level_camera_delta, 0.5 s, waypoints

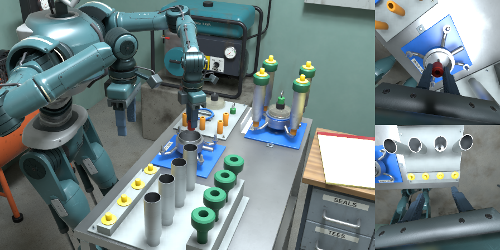R -141 510 896, 1 100 0, -20 1 -98, 62. L 28 662 1183, 1 100 0, 39 0 -92, 24. Base. Camera 783, 1 49 87, 100 -2 0

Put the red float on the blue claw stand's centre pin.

R500500500 L494504490500500500476 B500500500
